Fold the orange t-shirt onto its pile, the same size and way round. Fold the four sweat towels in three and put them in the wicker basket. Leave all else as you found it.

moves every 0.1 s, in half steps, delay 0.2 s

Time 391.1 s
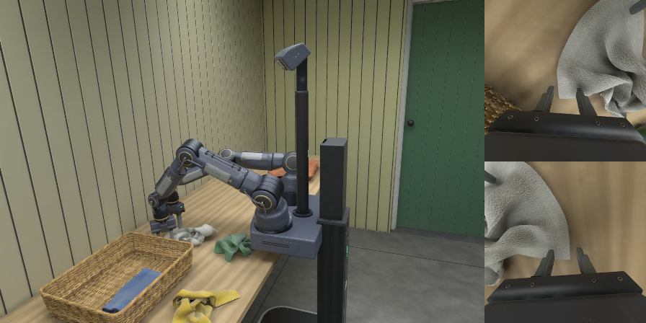C516 R402705655505600497416505554043e472625679 L399705611505600501594495534044e442589582

R502500500
R502502500 L502502500
R502504500 L502504500
R504504500 L502504500
R504506500 L504504500
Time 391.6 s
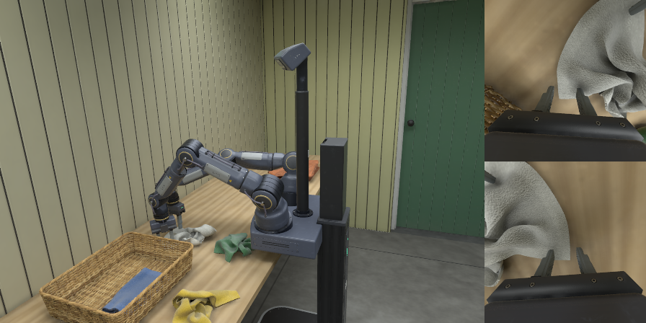C516 R402706655505600497416505554043e472625678 L399706611505600501594495534044e442589582

R504506502 L504504500
R502506502 L502504500
R502504500 L500504500
R504504500 L502504502
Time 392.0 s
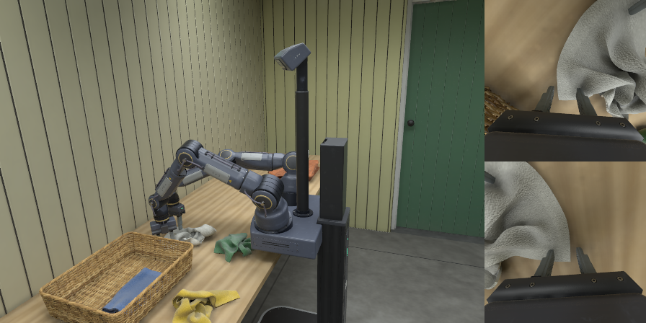C516 R402707655505600497416505554043e472626678 L399707611505600501594495534044e442590582

R504506500 L502504502
L502504502
hold
R504504500500500502493 L504504502500500500492
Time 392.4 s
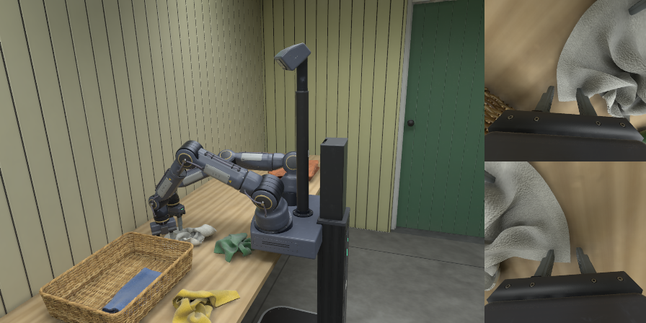C516 R402708655504600497416505554043e472626678 L399708611505600501594495534044e441591582

R506504498 L506502502
R510504495500500500487 L510502503500500502487
R508504497 L510502503
R508504497500500500492 L508502501500500500492
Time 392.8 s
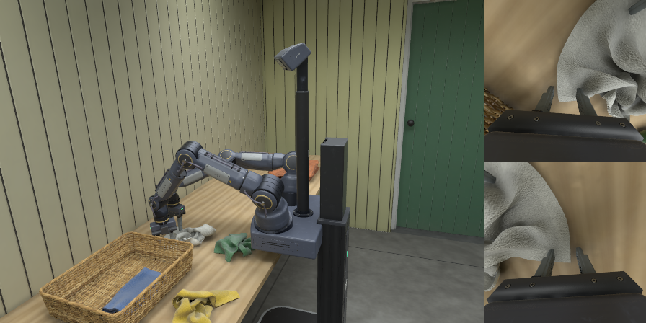C516 R403708655504600497416505554037e472626679 L399708611506600501594494534039e441591582

R510504495 L510504503
R508504497500500502494 L508504501500500500495
R510504495 L512502503
R512504495500500500491 L512502503498500502491
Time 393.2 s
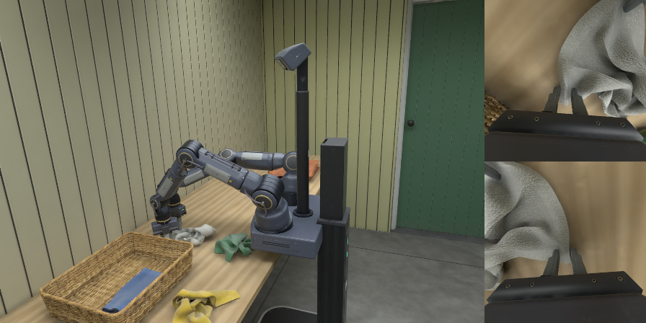C516 R404708654504600497416505554022e472625679 L401708611505600502594494534022e442590582

R516504493500500500492 L516502505498500500491
R514504495500500500495 L512504503
L510504501500500500495
hold
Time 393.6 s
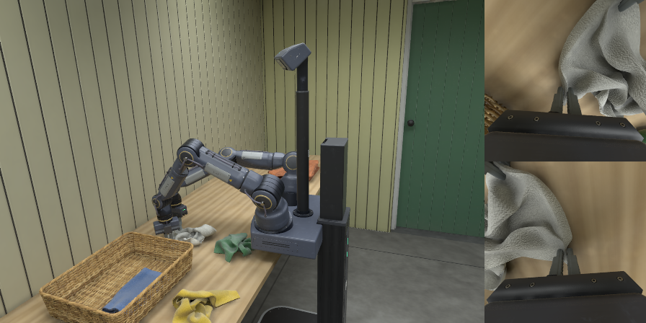C516 R405708653504600497416505554008e473623681 L402708612505600501594495534007e442589583

L506504500
hold
R504506500
hold
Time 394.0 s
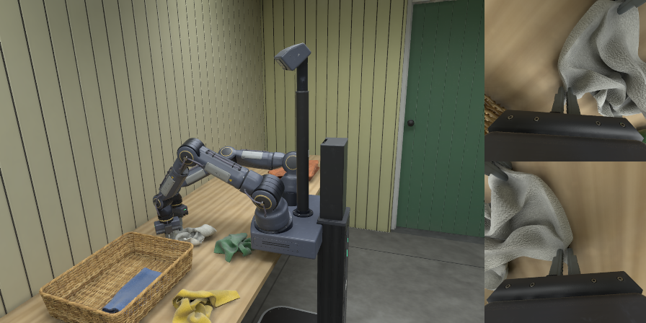C516 R406708653504600497416505554005e473623681 L403708612504600501594495534005e443589583

hold
hold
R502504500
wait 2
R506494500502498502500 L506494498500504500500
R508484499502496502500 L506484498500506500500
R510470499502494504500 L506468498500510502500
R510456501502490504500 L504456498498512504500
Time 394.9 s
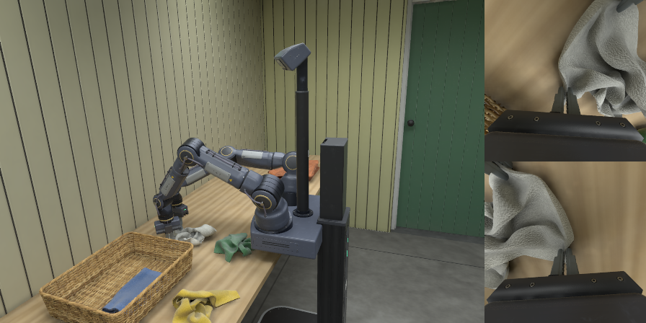C516 R407707653504600497416505553004e473622682 L403707612504600501594495532005e443588583

R514442503502488506500 L504444496498516506500
R516432505502486506500 L504432494498520506500
R519424507502484506500 L506424496498522506500
R519418507504482506500 L504416498498524506500
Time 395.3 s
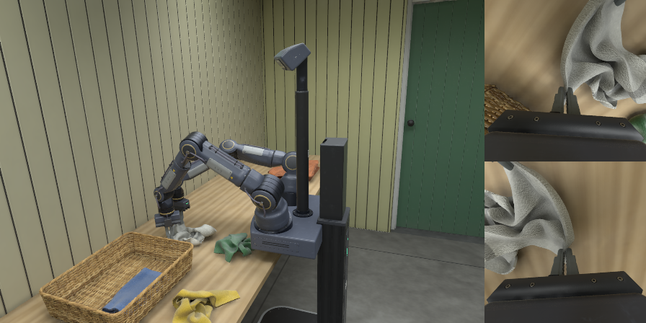C516 R409697653501600499412501547004e475614685 L404698611501600500597499523005e446582581

R519414509505482508500e524448522 L502414500499526508500
R519414511505482508500 L502412500499526508500
R517412513503488508500 L502412502501522508500
R517412513503496508500 L500412506501518508500
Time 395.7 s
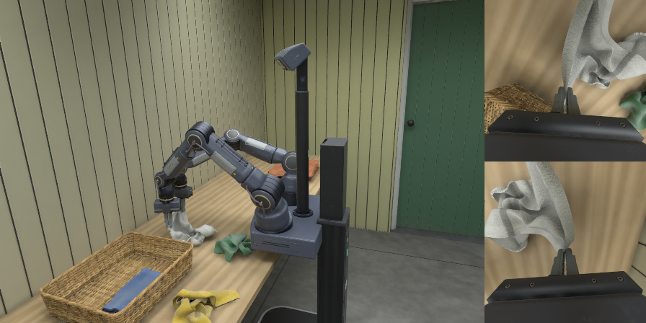C516 R412681655496600502407495536004e480602689 L404680611496600500600504506005e454572576

R517408517503500510500 L503408510501516510500
R519410519505502510500 L505408516501516510500
R520406521505502510500 L505406520503516510500
R522408522503500508500e539456515 L506408524503516510500
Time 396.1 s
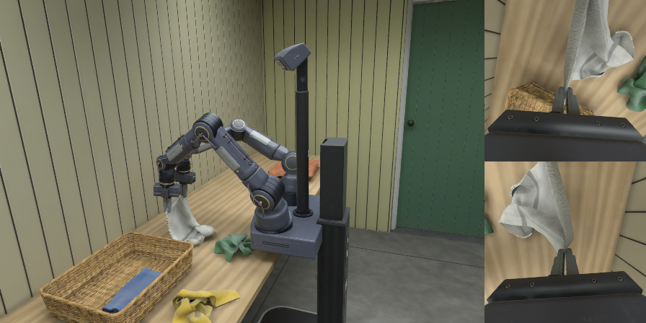C516 R415662658489599504406489533004e487590693 L404662612490599501599510493005e462563571

R520412525503500508500e539462517 L506410526501516510500
R520414529503500510500e541462515 L506412530501516510500
R520416529505500510500e543462511 L508416533501516510500
R520416533505502510500 L511416535503516512500
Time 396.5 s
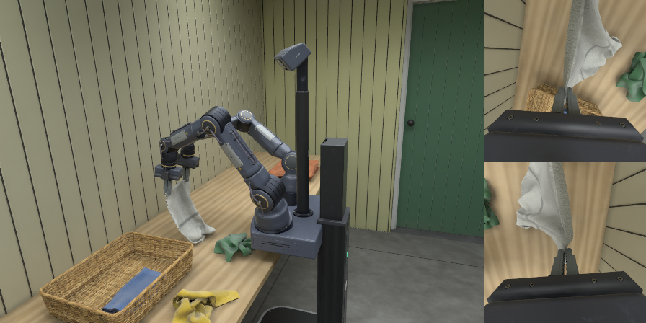C516 R419644662483598506407482533004e496579696 L405643617483599504597517482005e470557567

R521424535503502508500 L511424535503516510500
R519428537503500510500 L509430537503516510500
R517436539505500510500 L509436539503512510500
R517442545505502510500 L509442541503508512500
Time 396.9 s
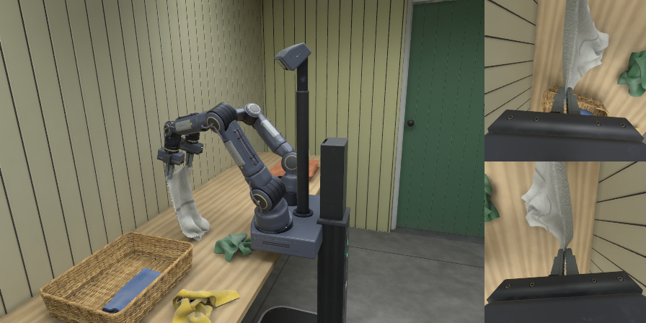C516 R423627669477597509409475533004e506571699 L407626625477597508593524471005e475554566

R516442551505504512500 L510444549503506512500
R516444559505504514500 L510446557503504512500
R517450563505502512500 L509452562505502512500
R515452567505502512500e542492519 L509454566505502512500
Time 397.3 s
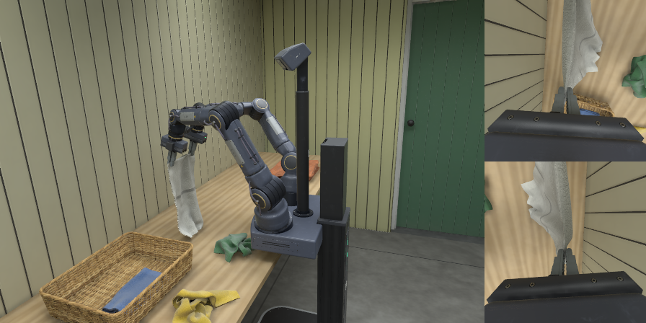C516 R426615679469594512412467533004e515566701 L408614634470595511589532467005e478553568

R513458563505502510500 L509460564505502512500
R513462563505502510500 L507462564505502510500
R513466563503502510500 L507466562503502510500
R510472557503502508500 L508472558503502510500
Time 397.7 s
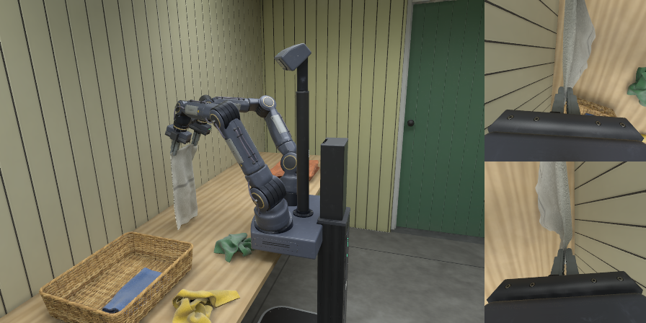C516 R428606693463591516415459533004e524563704 L410606648463592515586540467005e478553575

R510474555505502508500 L508476556503502508500
R510478549504502506500 L506480548503502508500
R507480546502502506500 L505482544502502506500
R507484540502502506500 L505484538504502506500
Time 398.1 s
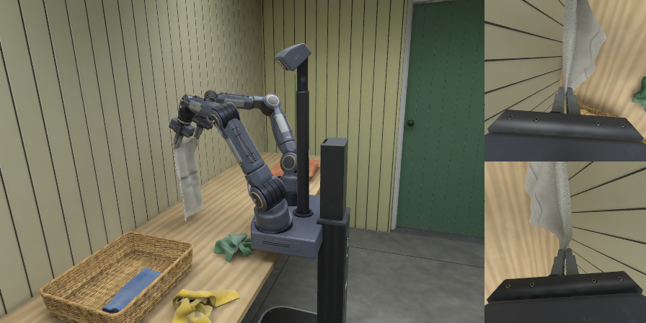C516 R430600705457589518418454533004e531562706 L411600660459590517583545466005e478555583

R506488534502502506500 L505488534
R506490530 L504490526502500506500
R506492522 L503492520
R503492516502500502500 L503494514
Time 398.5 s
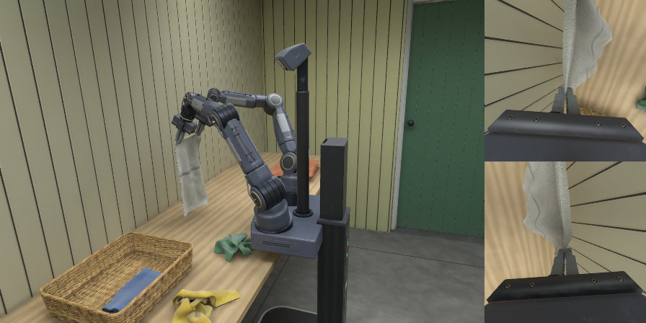C516 R432597713455587519420451534004e535561707 L412597669456588519581548466005e477557590

R503494508 L502496506
hold
hold
hold
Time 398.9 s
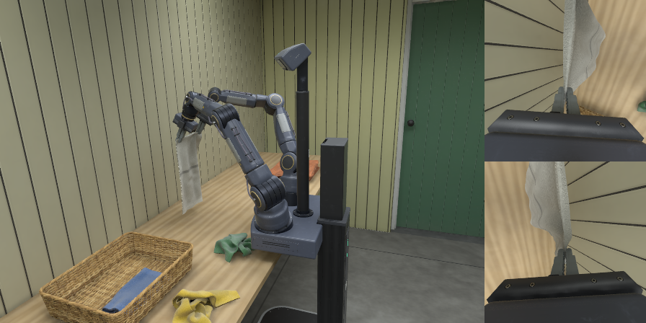C516 R432596716454586520420450533004e536562707 L412597672455587519580549466005e477558593

hold
hold
hold
hold
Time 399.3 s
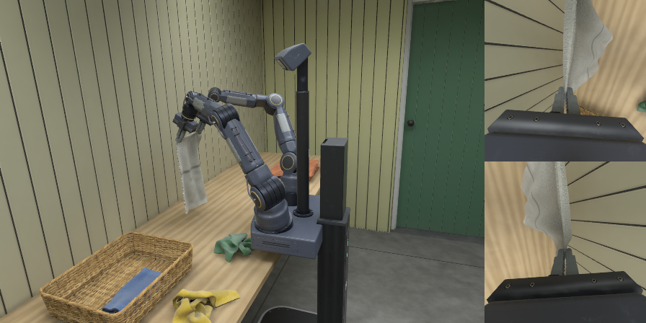C516 R432596716454586520420450533004e536561707 L412597672455587519580549466005e477558593

hold
hold
hold
hold
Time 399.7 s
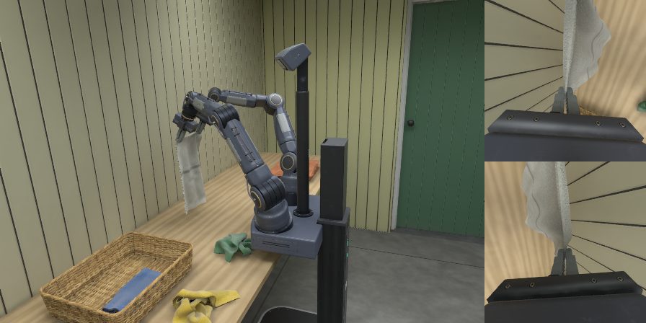C516 R432596716454586520420450533004e536561707 L412597672455587519580549466005e477558593

hold
hold
hold
hold
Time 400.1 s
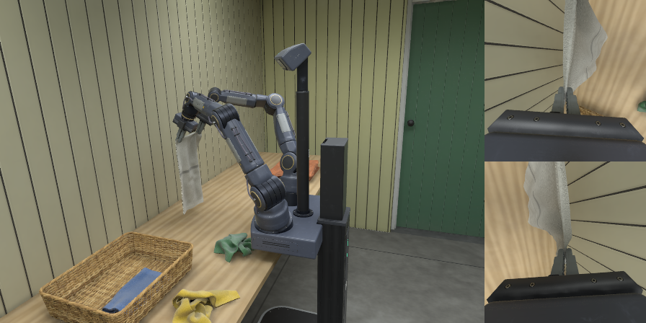C516 R432596716454586520420450533004e536561707 L412597672455587519580549466005e477558593

hold
hold
hold
hold
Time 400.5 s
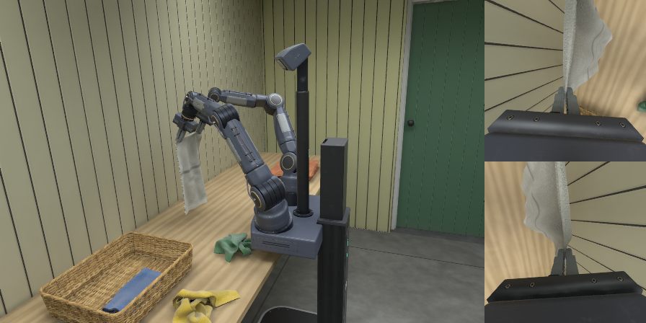C516 R432596716454586520420450533004e536561707 L412597672455587519580549466005e477558593

hold
hold
hold
hold
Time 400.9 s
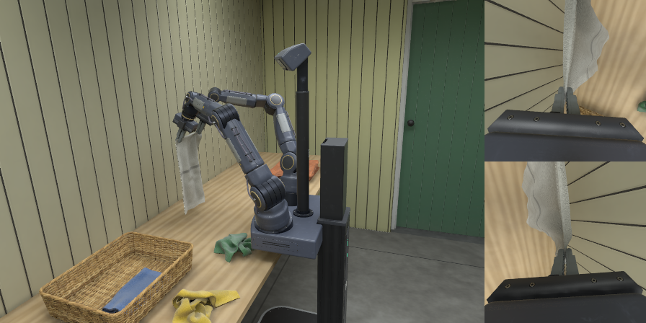C516 R432596716454586520420450533004e536561707 L412597672455587519580549466005e477558593

hold
hold
hold
hold
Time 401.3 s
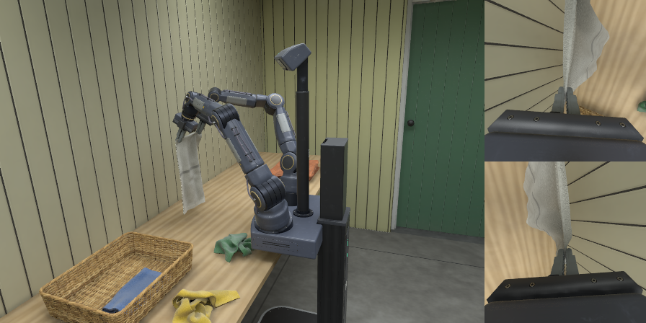C516 R432596716454586520420450533004e536561707 L412597672455587519580549466005e477558593

hold
hold
hold
hold
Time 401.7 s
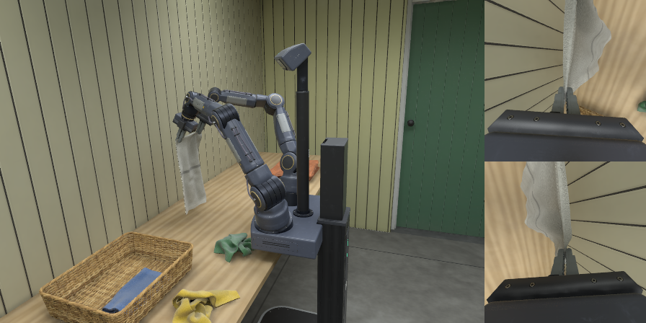C516 R432596716454586520420450533004e536561707 L412597672455587519580549466005e477558593

hold
hold
hold
hold
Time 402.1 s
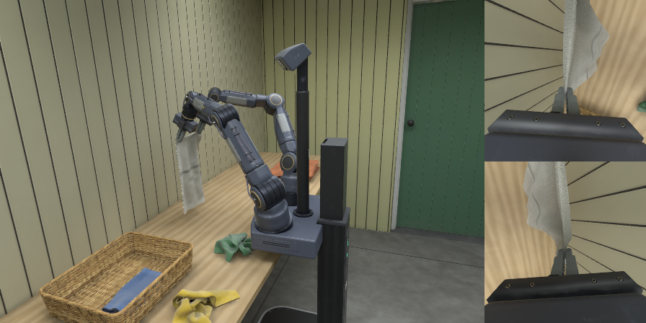C516 R432596716454586520420450533004e536561707 L412597672455587519580549466005e477558593

hold
R502506498 L500506498
R502512498500502500500 L502514498
R504520500498502498500 L502522496500502500500
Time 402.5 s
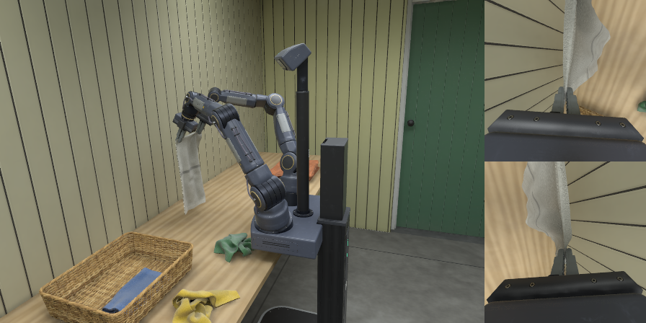C516 R432596716454586520420450533004e536561707 L412597672455587519580549466005e477558593

R504526498 L504524496500502498500
R504534498498500496500 L504530496498500496500
R504536500498500496500 L506536496
R506540500498500494500e493512515 L506542496498500496500
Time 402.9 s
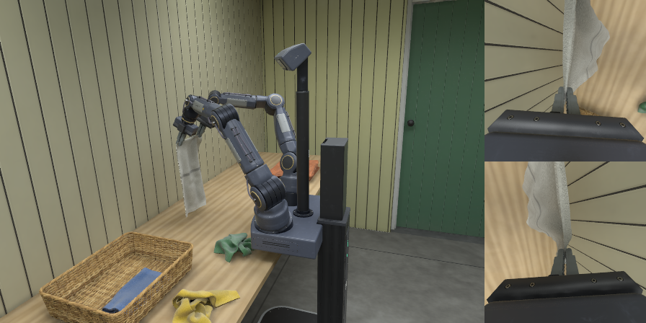C516 R432601716455587519420451534004e536562708 L413602672456588519581548466005e477558592

R510542497498500494500 L512542493498500494500
R520544495497500492500 L521544490497500492500
R531544492497500490500 L531544488497500492500
R543542485495502490500 L543542483495500492500
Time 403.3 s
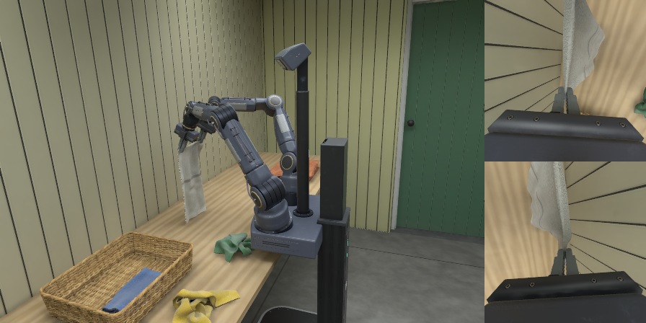C516 R433610716459589517418455535004e536563710 L414610671459590517582544465005e476558592

R551540482495502490500 L549540480495500490500
R553540482497500490500 L553540478495500490500
R553542480497500490500 L551542478495500490500
R549540482495500490500 L547542481495500490500
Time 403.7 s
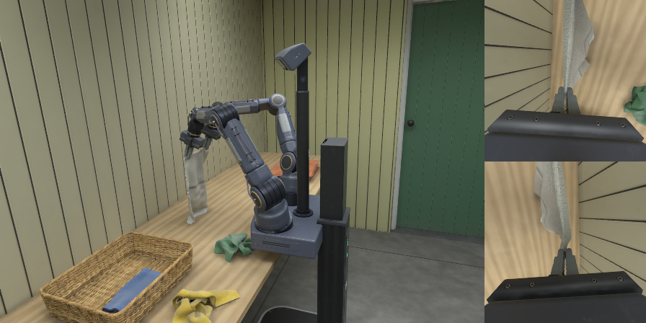C516 R442619713465592515415462537004e540562710 L423619668465592515585538464005e477557590

R547542482495500488500 L545544481495500488500
R545542483495500488500 L543542481495500488500
R543544481495500488500 L543544479495500488500
R543542483495500490500 L543542481497500490500
